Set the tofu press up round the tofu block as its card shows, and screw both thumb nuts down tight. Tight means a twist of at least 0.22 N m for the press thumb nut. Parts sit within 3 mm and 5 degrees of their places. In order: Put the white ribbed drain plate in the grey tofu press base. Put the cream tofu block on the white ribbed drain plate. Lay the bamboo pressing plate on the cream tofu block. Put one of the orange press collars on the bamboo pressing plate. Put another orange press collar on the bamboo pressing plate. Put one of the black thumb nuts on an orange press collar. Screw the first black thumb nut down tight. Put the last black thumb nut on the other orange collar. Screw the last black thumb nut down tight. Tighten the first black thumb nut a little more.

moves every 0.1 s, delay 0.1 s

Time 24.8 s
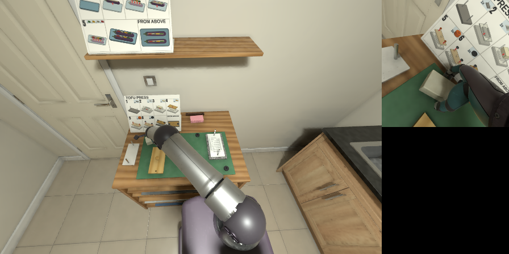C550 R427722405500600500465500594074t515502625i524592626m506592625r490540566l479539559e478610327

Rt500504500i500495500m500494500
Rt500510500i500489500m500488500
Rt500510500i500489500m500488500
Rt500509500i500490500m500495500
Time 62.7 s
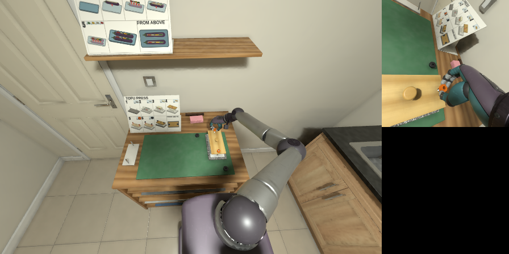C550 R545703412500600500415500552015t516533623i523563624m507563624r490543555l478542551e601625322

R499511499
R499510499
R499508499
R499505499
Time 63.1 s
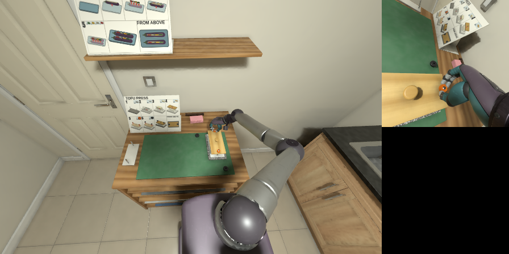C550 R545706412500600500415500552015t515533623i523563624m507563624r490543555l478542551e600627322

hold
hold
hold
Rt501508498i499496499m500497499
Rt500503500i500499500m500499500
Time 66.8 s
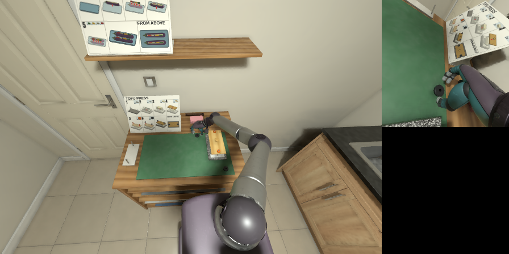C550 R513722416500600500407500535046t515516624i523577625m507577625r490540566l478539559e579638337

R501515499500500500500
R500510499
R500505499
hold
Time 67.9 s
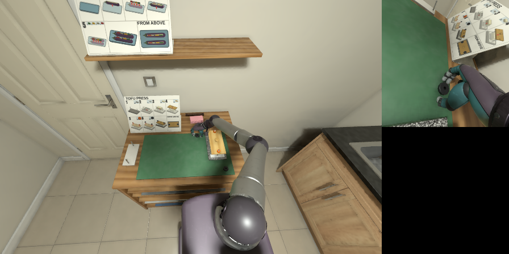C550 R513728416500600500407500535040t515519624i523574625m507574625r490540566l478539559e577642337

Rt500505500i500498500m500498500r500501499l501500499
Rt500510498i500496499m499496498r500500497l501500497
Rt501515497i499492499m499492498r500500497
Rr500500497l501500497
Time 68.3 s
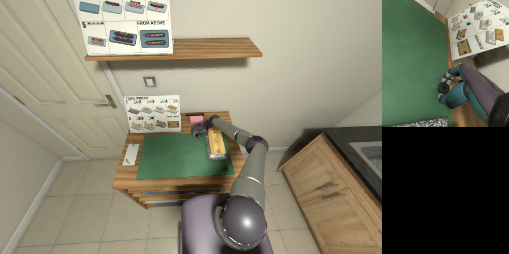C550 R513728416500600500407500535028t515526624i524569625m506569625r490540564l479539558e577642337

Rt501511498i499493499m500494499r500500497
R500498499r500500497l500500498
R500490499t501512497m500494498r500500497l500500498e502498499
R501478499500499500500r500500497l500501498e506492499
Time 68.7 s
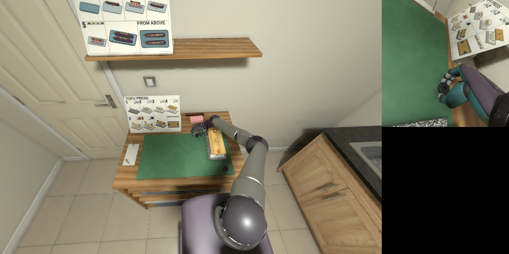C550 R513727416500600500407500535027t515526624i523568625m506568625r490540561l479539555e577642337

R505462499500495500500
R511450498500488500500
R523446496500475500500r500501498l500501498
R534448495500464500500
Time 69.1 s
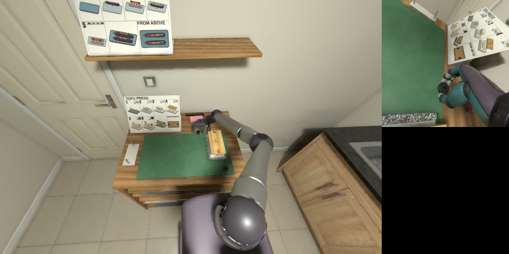C550 R515714416500600500404500527027t515526624i523569625m506568625r491540558l479540553e580637337

R545459494499457500500
R551470493499455501500t500512497r499502499l500501499
R550480492499461501500
R546486492499469501500
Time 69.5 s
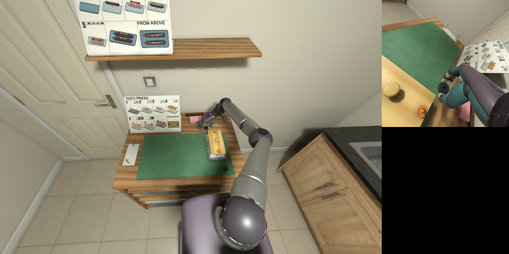C550 R531701414500600501402500478027t515526624i523569625m506568625r490542556l478541551e578631339

R537492494499479500500
R528498495499488500500
R517502496
R510504497499498499500
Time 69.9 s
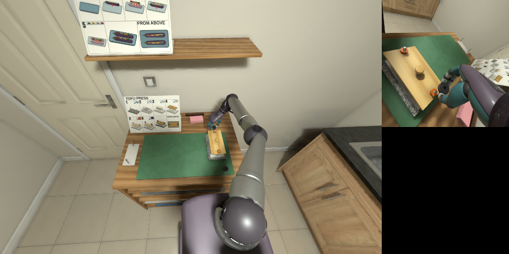C550 R543698413499600500410499456027t515526624i523569625m506568625r490542556l478542551e573629342

R505504498500499499500
R501503498
R500502498
hold
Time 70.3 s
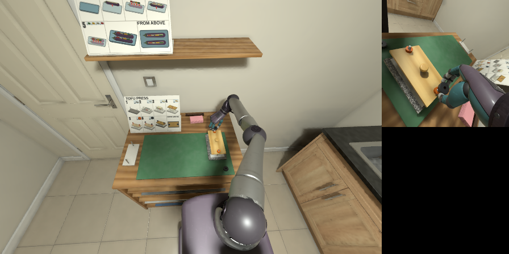C550 R545700413500600500411500454027t515526624i523569625m506568625r490542556l478542551e572630343

hold
hold
R500501498
R501502497
R501504497
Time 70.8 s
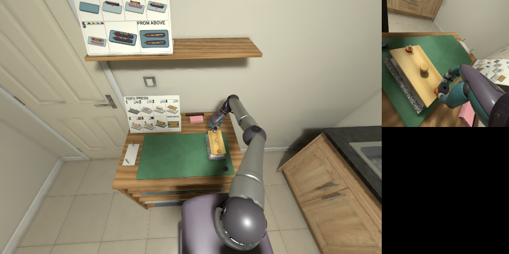C550 R545701412500600500411500454027t515526624i523569625m506568625r490542556l478542551e572630343

R501505498
R500505498
R500505499
R500503499
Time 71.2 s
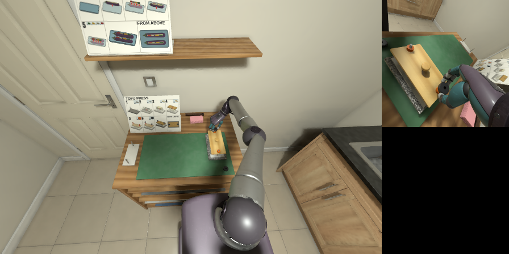C550 R545702412500600500411500454027t515526624i523569625m506568625r490542556l478542551e572631342

hold
R500500498
hold
hold
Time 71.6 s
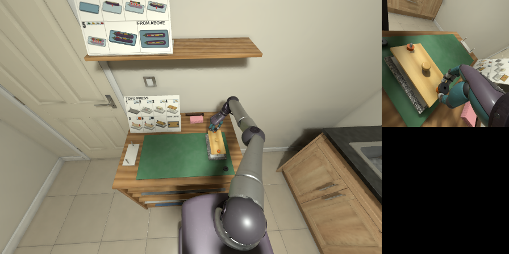C550 R545703412500600500411500454027t515526624i523568625m506568625r490542556l478542551e571631343

R499500498t500515496i499492497m501493498r500501500
R498502498500503500500t501517495i499490497m500492497e502506498
R499502499500519500500t501518495e526506486
R499502499500538500500m500492498
R500501498500554500500m500493498
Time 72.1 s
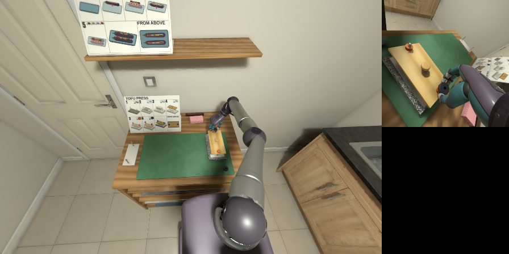C550 R545704412500600500408500460026t515526624i524567625m506567624r490543556l478542551e574632341

R500501498500564500500e567496451
R500501499501566501500
R499501499501563501500e541469466
R498501499502558501500
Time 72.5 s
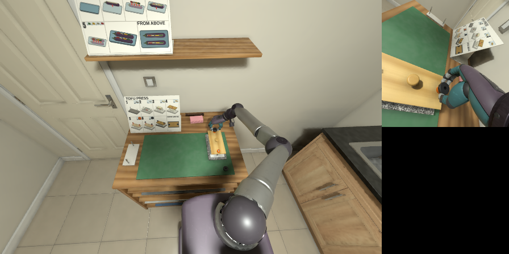C550 R545704413501600499404502528026t514526624i524567625m506567625r490543556l478542551e596630327

R499501498501549501500e499425502
R499501498501539501500
R499502498501532501500
R499502498500529500500t504519495
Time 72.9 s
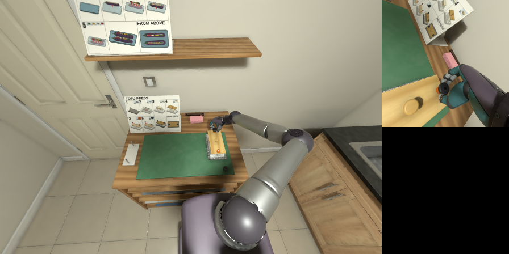C550 R544704413501600499438501578026t513526624i524567625m506567625r490543556l478542551e599608325

R499502498500528500500
R499502498500528500500
R500501498500528500500
R500501498500529500500
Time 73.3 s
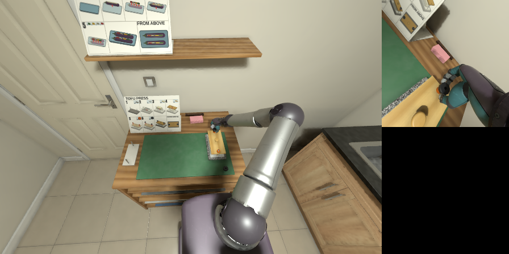C550 R544704413500600499467500595026t513526624i524567625m506568624r490543556l478542551e576584335

R501501499500529500500
R501501499500529499500
R501501499500534499500t506518495
R501501498500543499500
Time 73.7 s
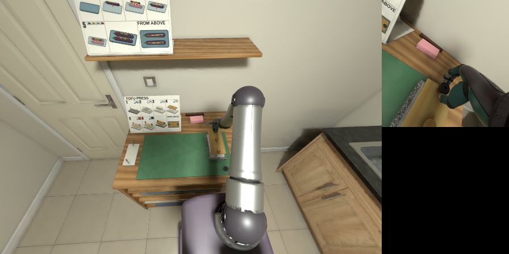C550 R545704412499600499501501600026t513526624i524567625m506568625r490543556l478542551e543576341

R500501498500551499500
R500501499500560498500
R500500499500566499500e402558482
R499500499500570499500t500518495
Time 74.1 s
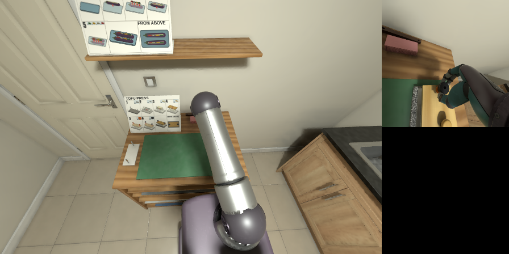C550 R546704412499600499555501584026t517526624i524568625m506567624r490543556l478542551e508583339

R499500500500572499500
R499500500500572499500
R499500499500572499500
R500501498499570499500
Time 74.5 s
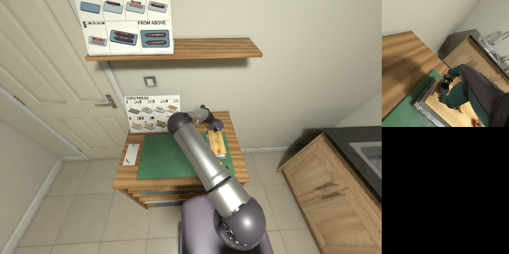C550 R546704413499600500599501514026t515526624i524568625m506567625r490543556l478542551e491604337

R500501498499566500500
R500500497499548500500
R500500497499527500500
hold
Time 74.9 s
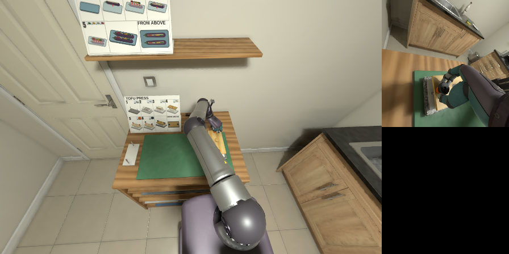C550 R545704412500600501581500441026t515526624i524568625m506568625r490543556l478542551e506618345

hold
hold
Rt501516496i498491498m500494499
R500500498500499501500t500507498i499496499m500498499
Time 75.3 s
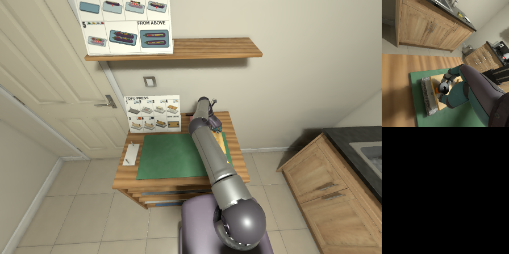C550 R545704412501600500575500434026t516526624i524568625m506567625r490543556l478542551e510620347

R500500498500496501500t500499500i500501500m500501500
R500500498500490501500t500497500i500503500m500503500
R500500499500472500500t500496500i500504500m500504500
R500500499501452500500
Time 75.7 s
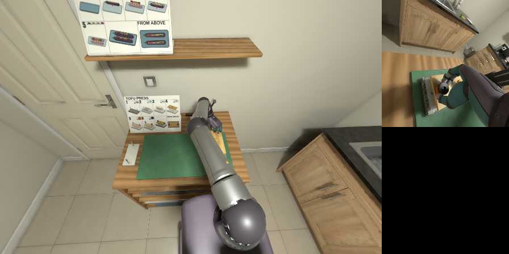C550 R545704412499600500580500440031t516524624i524571625m506570625r490543556l478542551e508619346

R500499499501437500500t499498500m500503500r500499502l500499501
R501498498500430499500t499498500r500500504l501498505
R501498498500428499500i500501500r500499504l500499504
R502498498500427499500r500497504l501498504
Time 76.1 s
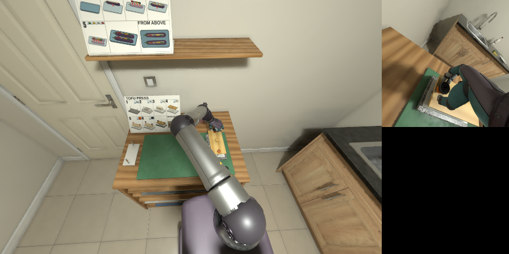C550 R546704413499600500600501509037t516521624i524573625m506573625r490542559l479540554e493607338

R502499498501427500500r500498504l500499504
R501500497501428500500m500501500r500499505l500499504
R500499498502434500500
R499497500502442501500
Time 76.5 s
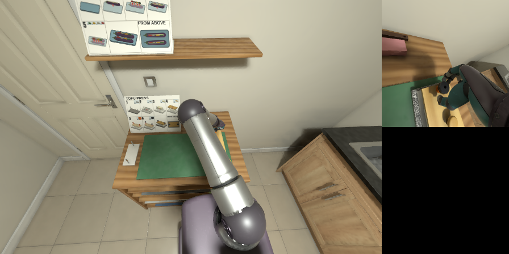C550 R546705412500600498558502582038t516520624i524574625m506574625r490540565l478539559e501587338

R498496501502449501500
R499495501502456501500
R500496501502463501500
R501496501501469502500
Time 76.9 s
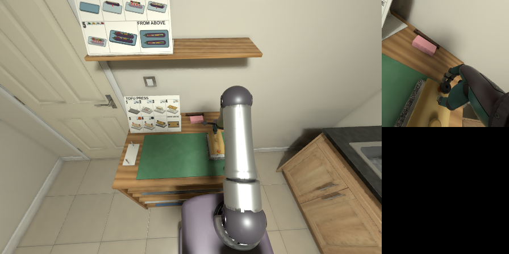C550 R545705411501600499501501600039t516520624i524574625m506574625r490540566l478539559e537576341

R501498500500471502500
R502498501501472501500
R503497501501470501500e608562466
R504495502502468501500
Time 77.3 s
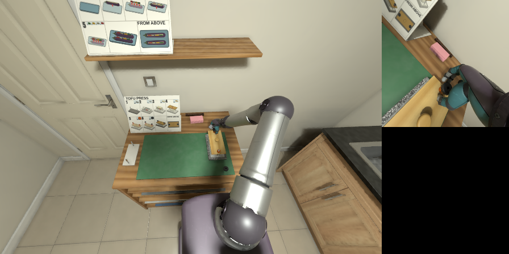C550 R544705411501600498466502594039t516520624i524574625m506574625r490540566l478539559e571583336

R505495502501466501500
R505495501501465501500
R503497500501459501500
R501498500500451501500
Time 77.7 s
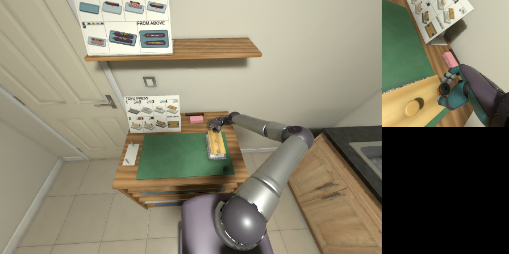C550 R544704412501600499431501572039t516520624i524574625m506574625r490540566l478539559e598608325

R501499499500442501500
R500500499500435501500
R499500498500434501500
R498499498500440501500
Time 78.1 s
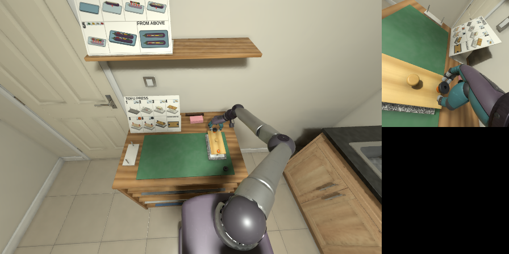C550 R545704412501600500401501511039t516520624i524574625m506574625r490540566l478539559e594627328

R498498499500447500500
R498498499500456499500
R498498499499471499500
hold
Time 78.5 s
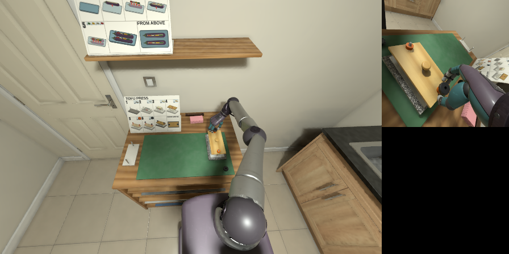C550 R545705412499600501413499452039t516520624i524574625m506574625r490540566l478539559e572631342

hold
R501498498500499499500
hold
hold
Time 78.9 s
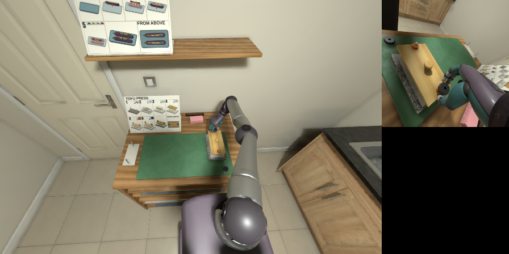C550 R545704412499600500416499445039t516520624i524574625m506574625r490540566l478539559e564632345

Rt499506500i500494500m500493500
Rt500501500i500499500m500499500
Rt500508499i500497499m500497499r500500499l501501499
Rt500503500i500496500m500495500r500500501l501500500
Rt500498501i500497501m500496501
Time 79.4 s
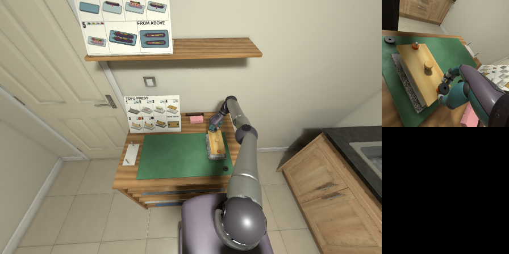C550 R545704412500600500416500445032t515523624i524571625m506571625r490540566l478539559e564632345

R499499498i500497501m500501501r500500501l500500501
Ri500495500
Rt500507499i500497499m500496499r500500499
Rt501515497i499494498m500491498r500500497l500500498
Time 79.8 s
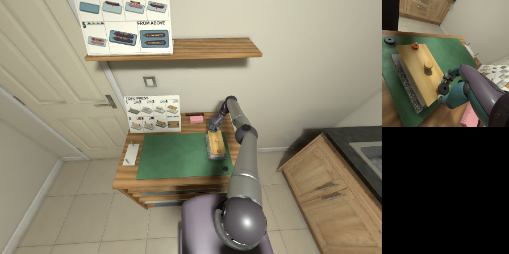C550 R545704412500600500416500445031t515522625i524566626m506570626r490540566l479539560e564631345

Rt501518496i499493498m500490497l501500497
R500499498500503500500t501513497i499494498m500494498r500500497
R500500498501516500500t501514497i499492498m499493498r500500497l501501497e533499489
R500499498501531500500r500500497
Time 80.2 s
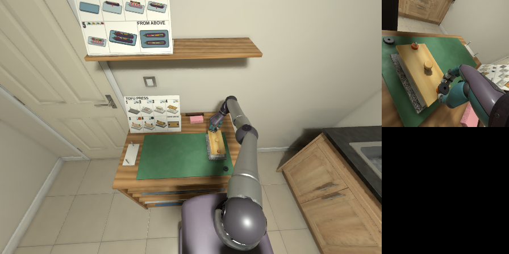C550 R545704412500600499415500447027t515525624i524566625m507567625r490540563l479539557e564631345

R501499498501542500500t501516496m500492497r500500497l500500498
R501499499500553500500t502518495i498491498m500491497r500500497l500500498e567494459
R500499499500563500500t503520494i498490497m500490496l500500498
R500499499501567501500r500501497l500501498
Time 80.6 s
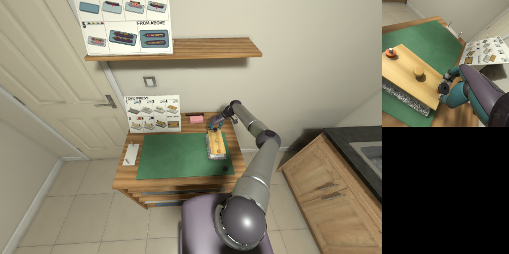C550 R545704412501600499400501496026t514525624i524566625m506567625r490540559l479540554e585629336

R500499498502565501500l500501498
R500499498502558502500
R500499498501549501500r499501499l500501499e496434501
R499499498501542501500
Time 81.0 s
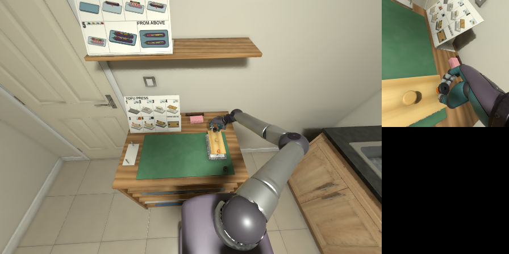C550 R545704413501600500425501566026t514525624i524565625m506567625r490541557l478541551e600618324

R499500498500538500500
R499500497500536500500t505520495r500502499
R499500497500535500500
R500500497500535500500
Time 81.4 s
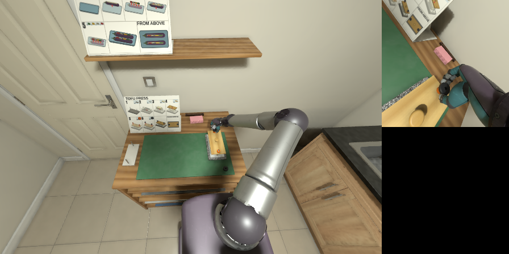C550 R544705412500600499461501592025t512526624i524565625m506567625r490542556l478542551e586592331

R501499498500535499500
R501499498500536499500t507518495m500488496
R501499498500540498500
R500499498500545498500
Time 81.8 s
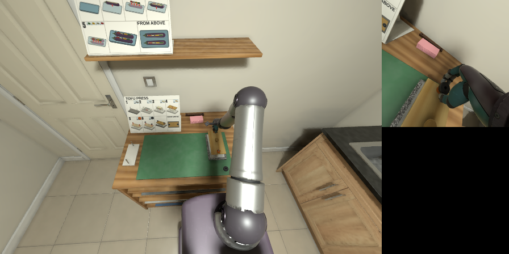C550 R545705412499600499503501600026t514527624i524567625m506568625r490543556l478542551e549576340

R500499498500550498500
R500499499500557499500
R499499499500564499500e391564479
R498498500500569499500
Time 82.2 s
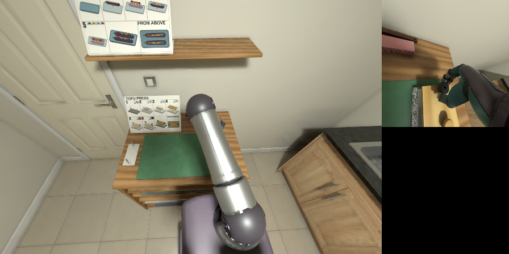C550 R546705412499600499560501580026t518526624i524567625m507566625r490543556l478542551e509583339

R498498500500572498500t500518495i498488497
R498498500500573499500
R498498500500572499500
R499498499499570499500
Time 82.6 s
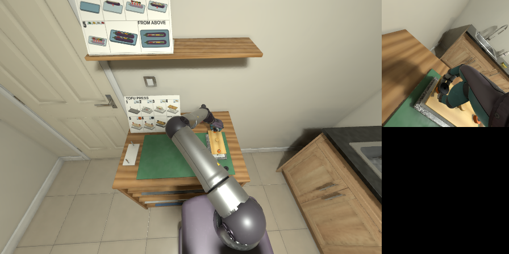C550 R546704412499600500600501506026t516525624i524566625m507566625r490543556l478542551e489606336

R499498499499565499500
R499498498499546500500
R499498498499525500500
hold
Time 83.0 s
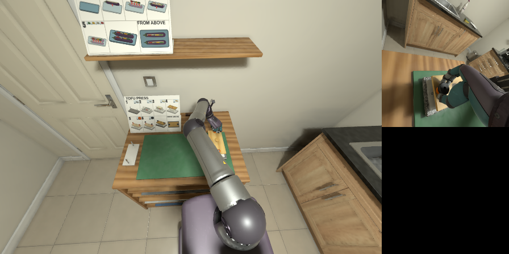C550 R545704412501600500580500440026t516525624i524566625m507566625r490543556l478542551e504619344

Rt501514497i498492498m499493498
R500498499500500501500
Rt500512497i499493498
Rt500505499i500497499m500497499
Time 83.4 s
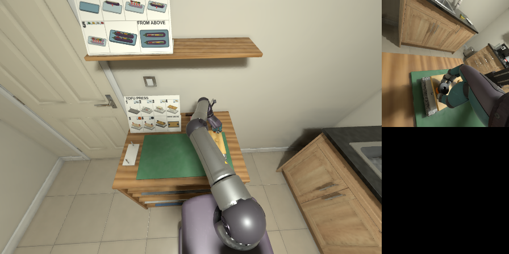C550 R545704412500600500578500437026t516525624i524567626m506566625r490543556l478542551e507621346

R500499499500499500500t500499500i500501500m501501500
R500499499500496500500t500497500i500503500m501503500
R500500499500491500500t500495500i500504500m501505500
R500500499501474501500t499495500i500506500m500506500r500499502l500499501
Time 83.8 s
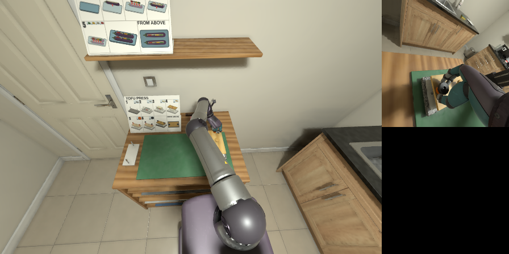C550 R545704412500600500579500439031t516523624i524569626m506569626r490543556l478542551e507621346

R500500499501454501500t499497500r500498506l501498505
R500498498501439500500t499499500i499502500r500499504l500499504
R500498498500431499500r500499503l500499503
R501498498500429499500t500501500r500498504l500500502
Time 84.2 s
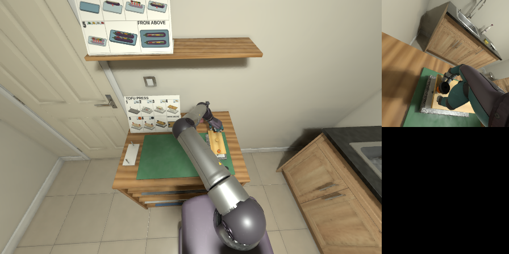C550 R545704412499600500599501489040t515519624i524574626m506574626r490541560l478540555e494613339

R502499498500428499500
R502499497501431499500l501500502
R502500497501434499500r500500502
R501499498501439500500l500500502
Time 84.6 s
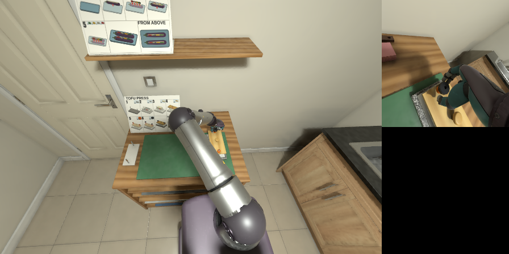C550 R546705412500600498574501567039t515520624i524574626m506574626r490539564l479540557e493595336

R500498499502444501500r500501501
R499496501502448502500r500501501
R498496501502453502500
R499495501502458501500l501499501
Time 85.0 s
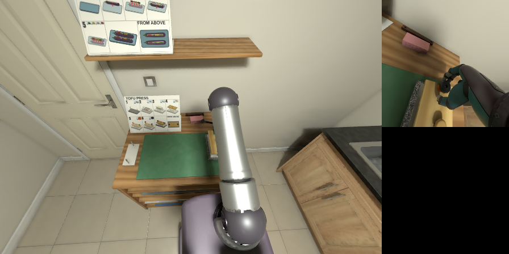C550 R545706411501600498517502599039t515520624i524574626m506574626r490540566l478540559e527578341

R500496501501463501500
R501497500501465501500
R503497501501465501500e619552469
R504496502501463501500e611573463
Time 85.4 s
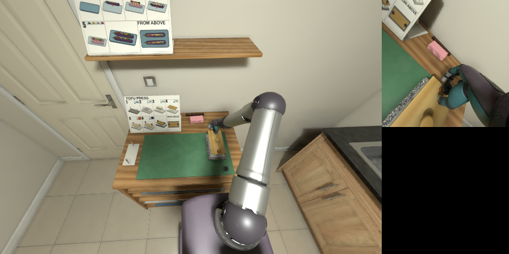C550 R544705411501600498471502596039t515520624i524574626m506575626r490540566l479539560e565580338

R505495503501460501500e589584463
R505495502501458502500
R504496501501452502500
R503498499500446502500
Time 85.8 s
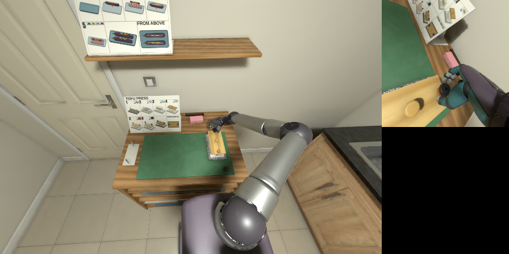C550 R544705412501600499430502571039t515520624i523574626m506575626r490540566l479539560e596605327

R502499499500439501500
R500500499500433501500
R499499498500435501500
R498499498499442501500
